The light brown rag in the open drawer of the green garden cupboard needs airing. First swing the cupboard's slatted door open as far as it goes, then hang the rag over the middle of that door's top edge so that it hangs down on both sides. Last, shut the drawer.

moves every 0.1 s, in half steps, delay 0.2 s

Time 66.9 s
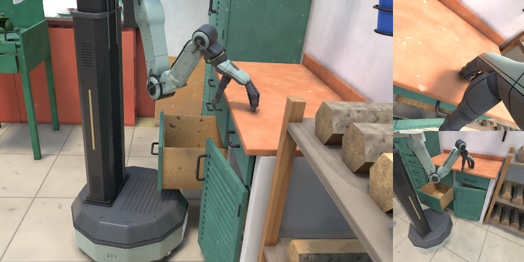C527 R540624554500600500599500485115t519487648i527625649m505626650r484626645e470628598

hold
R496498500501502498500t500503501i500496501m500496500r500496500
R488498500502502497500t500507501i500493501m500493500r500493500
R475496498507506493500t500510501i500491500m500490500r500490500
R459492498510510488500t500511500i500491500m500490500r500490500
R447492497512512484500t500510500i500490500m500489500r500490500
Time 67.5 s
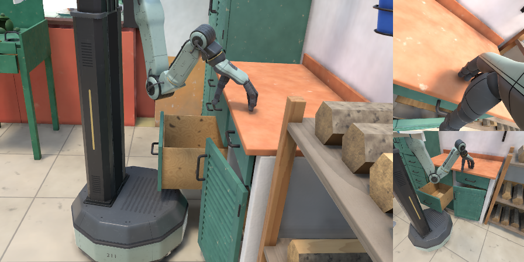C527 R539623554502600502599498484108t520493649i527619650m505620650r484621645e469628599

R444494498515512484500t500510500i500490500m500489500r500490500
R451498499515512484500t500510500i500489500m500489500r500489500
R461502499513510487500t500511500i500490500m500489500r500489500
R463510498514510490500t500510500i500490500m500489500r500489500
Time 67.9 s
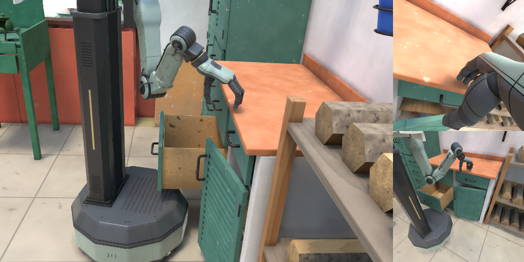C527 R528622554515598511596489474081t520506649i527606650m505606650r484607645e461630603

R460520500516512489500t500510500i500489500m500489500r500489500
R460530503517512487500t500508500i500495500m500495500r500495500
R463538503517512487500t500502500i500496500m500496500r500496500
R469540504518512490500t500502500i500498500
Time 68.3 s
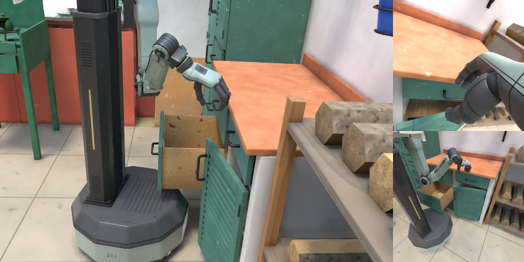C527 R520624554526594520592483464055t520518649i527592650m505592650r484593645e455631610

R476540504517510492500t500502500i500497500
R482542503514508492500t501511498i500492499m500496499
R481544504514508492500t500501500i500499500m500499500
R480554506517510492500i500502500m500501500
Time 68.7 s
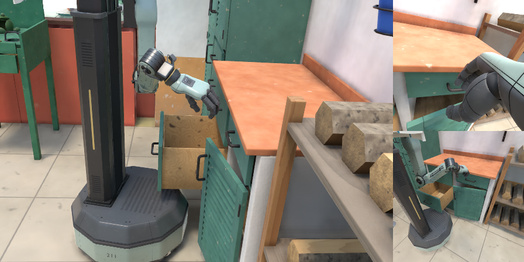C527 R514633556536589530587480455048t520522649i527589650m505590650r484591645e452632621

R477572509521514490500
R476586511525516487500m500501500
R475594513525516487500
R476596516525516487500
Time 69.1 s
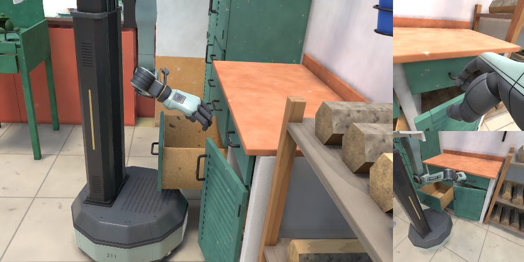C527 R510646558545580539581481444048t520523649i527589650m505590650r484591645e451631630

R478598517526518488500
R479600518525518490500
R483600520524518489500
R483602523524518489500
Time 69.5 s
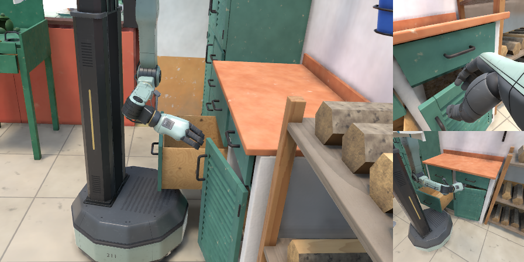C527 R505667561559566547571486431048t520522649i527590650m505590650r484591645e453630637

R483602523525518490500
R486592522523518491500
R489578521519516493500
R494558517515510495500
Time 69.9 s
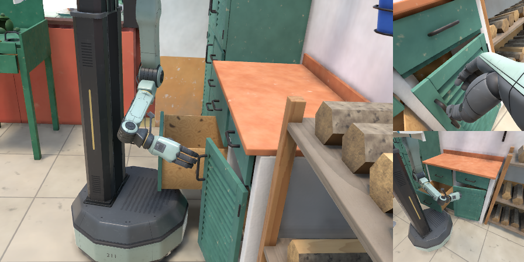C527 R502688566571550549559494420048t519522649i527590650m505590650r484591645e455630638

R496538510508506498500
R498520503504504500500
hold
hold
